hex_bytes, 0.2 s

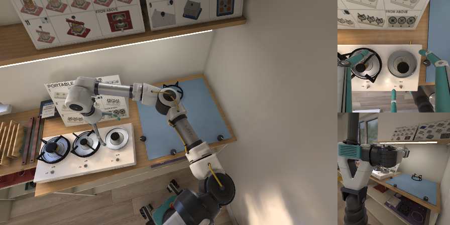R -354 799 348, -1 100 1, 94 1 -33, 168, tips 0 -90 199, 79 45 199, -78 45 199. Base. Head -39 60. Camera 1765, 0 87 49, 100 0 0

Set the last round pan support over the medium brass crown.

9789BD84B7FD7F47EC0A3800800800800800800800800800800800800800800
